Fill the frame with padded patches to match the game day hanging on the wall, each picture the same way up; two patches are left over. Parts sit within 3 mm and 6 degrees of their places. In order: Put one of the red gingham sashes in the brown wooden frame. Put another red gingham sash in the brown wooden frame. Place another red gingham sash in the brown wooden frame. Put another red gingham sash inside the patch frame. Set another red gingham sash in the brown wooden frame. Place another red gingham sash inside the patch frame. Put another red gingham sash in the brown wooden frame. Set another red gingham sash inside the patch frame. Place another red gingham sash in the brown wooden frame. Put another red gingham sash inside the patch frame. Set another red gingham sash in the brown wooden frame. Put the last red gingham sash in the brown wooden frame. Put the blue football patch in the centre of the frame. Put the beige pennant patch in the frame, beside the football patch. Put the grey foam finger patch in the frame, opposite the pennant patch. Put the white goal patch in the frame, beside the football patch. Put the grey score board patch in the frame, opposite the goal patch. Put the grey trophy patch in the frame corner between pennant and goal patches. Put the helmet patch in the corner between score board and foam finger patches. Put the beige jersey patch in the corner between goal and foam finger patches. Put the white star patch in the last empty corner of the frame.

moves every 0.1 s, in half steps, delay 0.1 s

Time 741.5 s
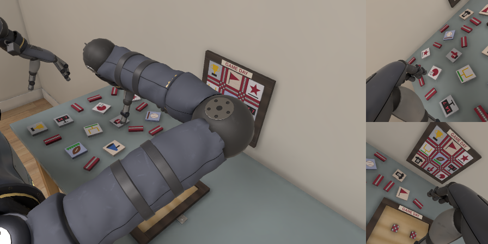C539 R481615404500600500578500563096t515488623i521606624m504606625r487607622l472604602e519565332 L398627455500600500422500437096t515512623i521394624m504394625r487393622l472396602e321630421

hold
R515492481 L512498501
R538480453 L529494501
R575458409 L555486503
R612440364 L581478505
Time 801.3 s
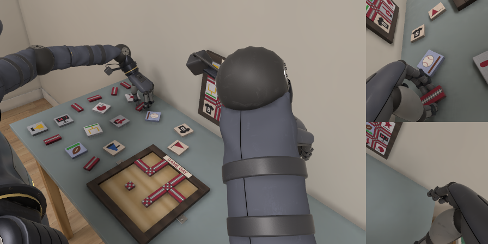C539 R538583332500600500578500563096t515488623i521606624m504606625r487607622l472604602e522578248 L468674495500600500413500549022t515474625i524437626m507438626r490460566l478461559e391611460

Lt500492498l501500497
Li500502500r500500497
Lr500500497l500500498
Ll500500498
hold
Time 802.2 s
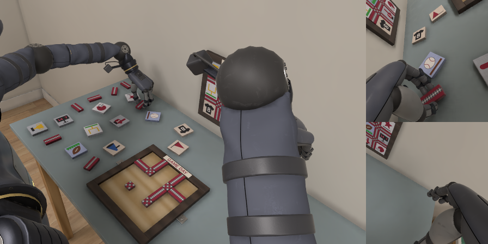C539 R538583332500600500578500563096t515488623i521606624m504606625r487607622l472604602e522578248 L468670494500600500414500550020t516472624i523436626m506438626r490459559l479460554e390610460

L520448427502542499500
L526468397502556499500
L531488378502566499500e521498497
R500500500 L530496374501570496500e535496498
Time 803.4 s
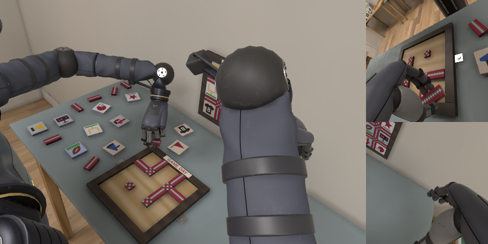C539 R538583332500600500578500563096t515488623i521606624m504606625r487607622l472604602e522578248 L486661423509600496533500594021t515473625i523436625m506438626r490458559l479460553e414608455

L531514388497564495500e587510447
L525524405497554497500e575514446
L517530430499538498500e558514454
L510530459499522498500
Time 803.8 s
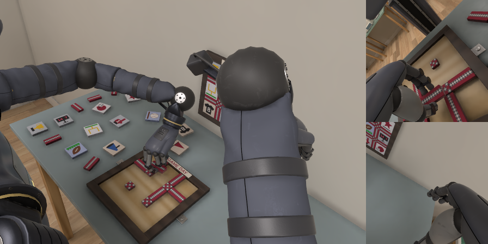C539 R538583332500600500578500563096t515488623i521606624m504606625r487607622l472604602e522578248 L492665400508599491570501571021t515473625i523436625m506438626r490458559l479460553e432611443

L504522482500510498500
L501510496500504500500
hold
L500500500
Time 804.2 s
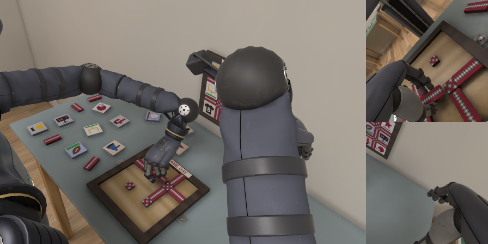C539 R538583332500600500578500563096t515488623i521606624m504606625r487607622l472604602e522578248 L492668397508599490575500566021t515473625i523436625m506438626r490458559l479460553e437613439

hold
L500504502500498500500
L500510502500496500500
L500510502500496500500
L497506503
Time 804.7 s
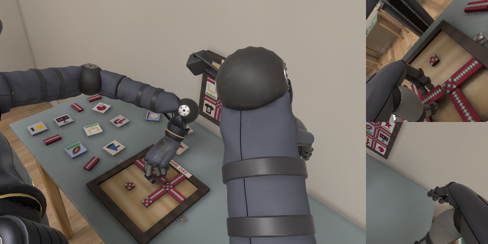C539 R538583332500600500578500563096t515488623i521606624m504606625r487607622l472604602e522578248 L493669397508599490574501567021t515473625i523436625m506438626r490458559l479460553e437613439

L497504503503500503500
L500506500510500509500
L503508497513500513500
L503508497511500513500
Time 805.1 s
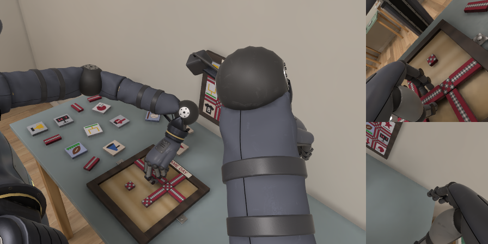C539 R538583332500600500578500563096t515488623i521606624m504606625r487607622l472604602e522578248 L492671397505600493574500567021t514473624i523436625m506438626r490458559l479460553e438614438

L502504499508500508500
hold
hold
hold
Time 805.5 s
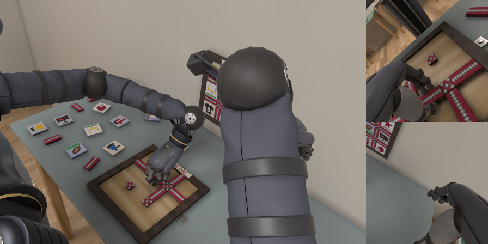C539 R538583332500600500578500563096t515488623i521606624m504606625r487607622l472604602e522578248 L493672397499600500574501567021t515473625i523436625m506438626r490458559l479460553e441613435

hold
Lt500497500i500501500m500503499
Lt499500500i500501500m500501500
Lt500501500i500498500m500498500
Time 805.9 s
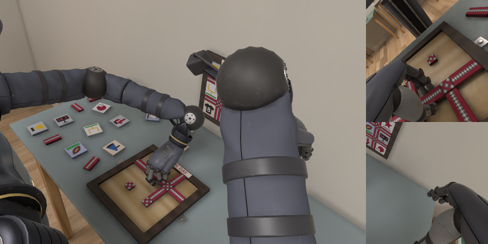C539 R538583332500600500578500563096t515488623i521606624m504606625r487607622l472604602e522578248 L493672397499600500574501568021t515473625i523436626m506438626r490458559l479460553e441613435

Lt500502500i500497500m500497500
L500494500t500503500i500495500m500496500
L500486500t500507500i500492500m500490500r500500502l500500502
L498472501t501507500i500491500m500489500r500500503l500500503
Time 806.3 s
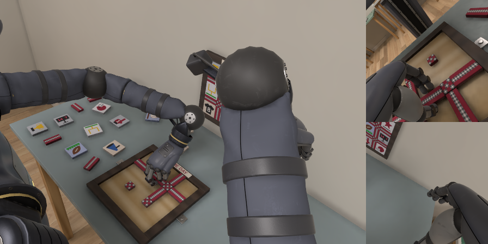C539 R538583332500600500578500563096t515488623i521606624m504606625r487607622l472604602e522578248 L493671397499600500574501568028t514476625i523433626m506434626r490458559l479460553e441613435

L494462509500496500500r500500504
L476458533500486500500r499500503e466474539
L455462561500476500500l500500502
L438474586500466500500r500500502
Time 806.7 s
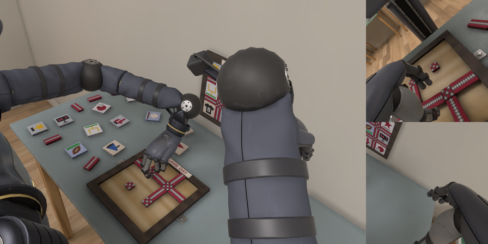C539 R539583331500600500578500563096t515488623i521606624m504606625r487607622l472604602e522578248 L489663402499600500569501572042t515482625i524425626m506424626r490458563l478460556e438609439

L429488600500460500500r500500502
L426496606500458500500l500500501e382496562
L426498606500458500500r500501501e385490551
L426498604500458502500r500501501e386490539
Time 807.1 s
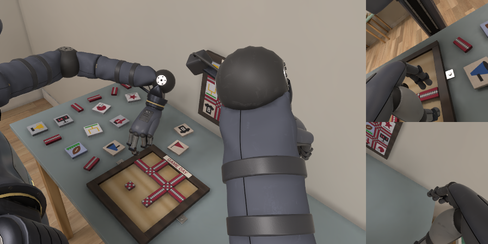C539 R538583332500600500578500563096t515488623i521606624m504606625r487607622l472604602e522578248 L474661423500600500545500589043t515482625i524425626m506424626r490459565l478460558e416608454

L424498603500458502500l501501501e393494528
L424500605500458500500e393490520
L426500606500460500500r500500501
L426500606500460500500
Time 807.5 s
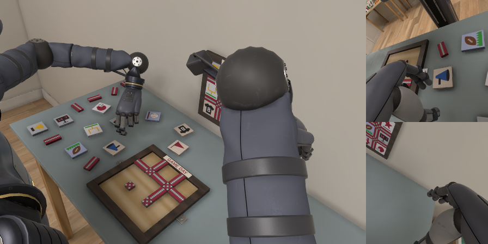C539 R538583332500600500578500563096t515488623i521606624m504606625r487607622l472604602e522578248 L461660443500600499519501598043t515482625i524425626m506424626r490460566l479460559e392606461

L426500604500458500500
L426500604502458500500
L426500606502458500500e438488493
L426500606502458500500e450486494
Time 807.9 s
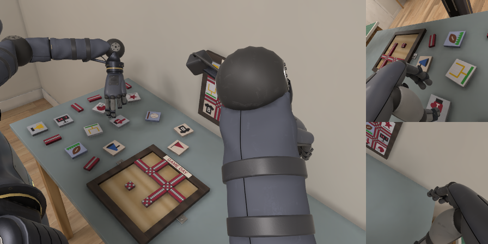C539 R538583332500600500578500563096t515488623i521606624m504606625r487607622l472604602e522578248 L443660468500600499485501599043t515482625i524425626m506424626r490460566l479461559e375605461

L426502604502458500500e462490495
L426504604500460500500e476496496
L426506602500460500500e486498497
L435512591502464500500
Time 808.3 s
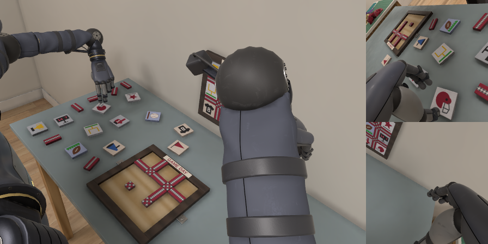C539 R538583332500600500578500563096t515488623i521606624m504606625r487607622l472604602e522578248 L427661491501600499455501589043t515482625i524425626m506424626r490460566l479461559e366603460

L447518574501470502500
L466522549501480502500
L481522528502490500500
L493516511502496500500
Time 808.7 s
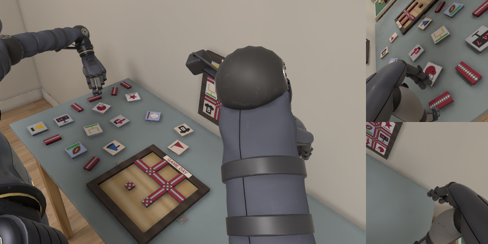C539 R538583332500600500578500563096t515488623i521606624m504606625r487607622l472604602e522578248 L417664504500600499439501579043t515482625i524425626m506424626r490460566l479461559e368604460

hold
hold
hold
Lt500497499i500501499m500502499
Lt500493499i500503500m500504499r500500498l500500499
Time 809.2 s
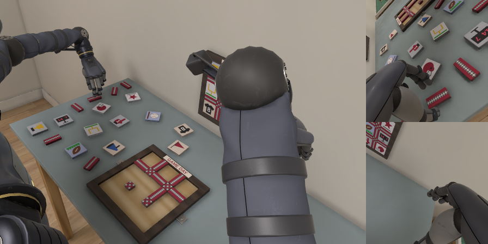C539 R538583332500600500578500563096t515488623i521606624m504606625r487607622l472604602e522578248 L416666506500600500438500578043t515482625i524425626m506424626r490460566l479461559e368605460

Lt500498500i500501500m500501500r500501500l500501500
Lt500496500i500502500m500502500r500500499l500500499
Lt500499500i500503500m500502500r500500501l500500501
Lt500497500i500502500r500499500
Lt499500500i500502500m500502500r500500501
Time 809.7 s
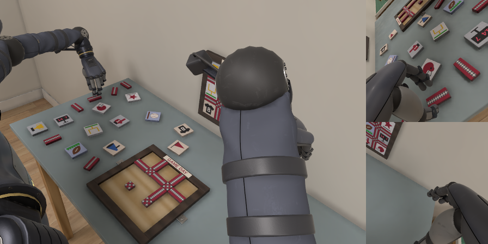C539 R538583332500600500578500563096t515488623i521606624m504606625r487607622l472604602e522578248 L416666506500600500438500578034t515477624i523428625m506428625r490460566l478461559e368605460

Lt500496500m500502500r500500499l501500500
Lt500501500m500501500r500501500
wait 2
L500518498
L503534497r500499500
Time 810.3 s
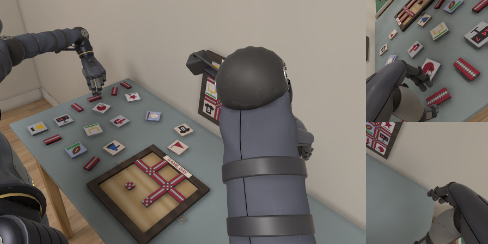C539 R538583332500600500578500563096t515488623i521606624m504606625r487607622l472604602e522578248 L416666506500600500438500578032t515477624i523429625m506430625r490460566l479461559e368605460

L502536499
L502526500
L500516500
L500506498500502500500
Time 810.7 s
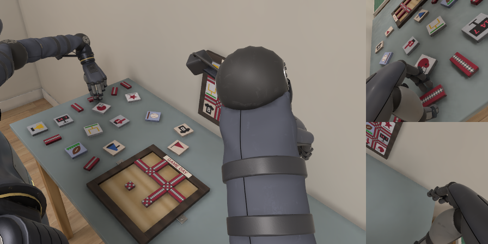C539 R538583332500600500578500563096t515488623i521606624m504606625r487607622l472604602e522578248 L417673505500600500438500578032t515477624i523429625m506430625r490460566l479461559e370608460

hold
L500500500
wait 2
Lt500496500i500504500m500504500
Lt500495500m500505500
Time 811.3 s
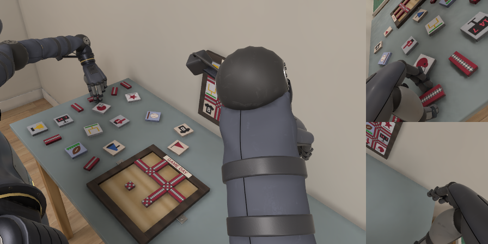C539 R538583332500600500578500563096t515488623i521606624m504606625r487607622l472604602e522578248 L417674505500600500438500579032t515477624i523429625m506430625r490460566l479461559e371608460

Li500504500
Lt500496500i500505500m500505500
Lt500496500m500505500
Lt500501500i500505500m500505500
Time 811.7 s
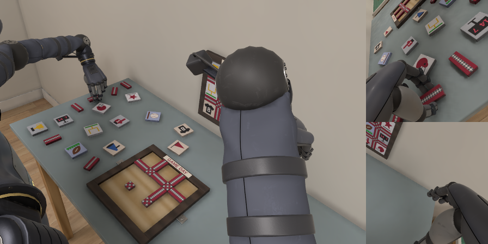C539 R538583332500600500578500563096t515488623i521606624m504606625r487607622l472604602e522578248 L417674505500600500438500579022t515472624i524435625m506435625r490460566l479461559e371608460

Lt500497499i500501499m500501499
Lt500493498i500501499m500501498r500500497l500500498
Lm500500499
Lt500492499i500502500m500503500r500500497l500500497
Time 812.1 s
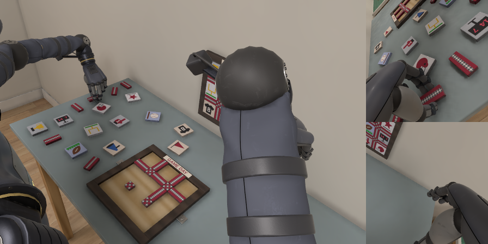C539 R538583332500600500578500563096t515488623i521606624m504606625r487607622l472604602e522578248 L417674505500600500438500579021t515472624i524436625m506436625r490460565l479461558e371608460

Lt501494499m500504499r500500497
Li499504499r500500497l500500498
Ll500499498
L500496500
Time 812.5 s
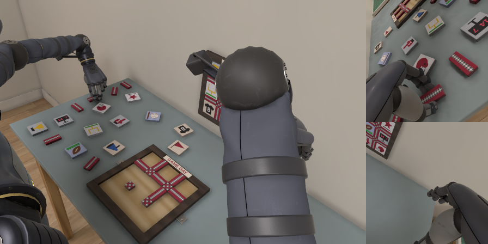C539 R538583332500600500578500563096t515488623i521606624m504606625r487607622l472604602e522578248 L417674505500600500438500579020t516471624i524436625m506436625r490460561l479461556e371608460

L500480498r500499498l500499498
L504460493500502500500
L516444469500510498500
L531442439500520498500e458470494
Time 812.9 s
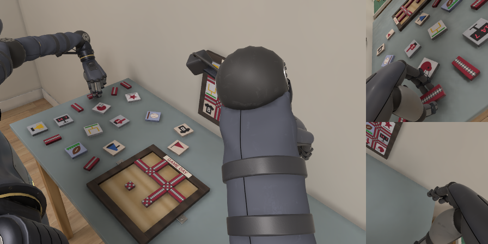C539 R538583332500600500578500563096t515488623i521606624m504606625r487607622l472604602e522578248 L418668504500600500439500580020t515472624i523436625m506436625r490459559l478459554e369606460

L544458410500530498500e461474493
L555480388500538498500
L562494379501542496500
L562498377499542496500
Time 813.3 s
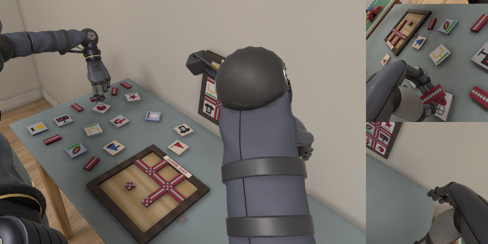C539 R538583332500600500578500563096t515488623i521606624m504606625r487607622l472604602e522578248 L428661484502600501460499592020t515472624i523436625m506436625r490459559l478459553e361602459

L562498377499542496500
L564500378499542496500e535504508
L564500378499542496500
L564500379499542496500
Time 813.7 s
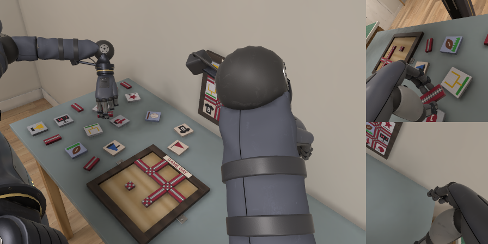C539 R538583332500600500578500563096t515488623i521606624m504606625r487607622l472604602e522578248 L441660458505600501490500599020t515472624i523436625m506436625r490459559l478459553e365603460

L562500379499542496500
L562500379499542496500e583512505
L562500379497542497500e594508502
L562500379497540497500
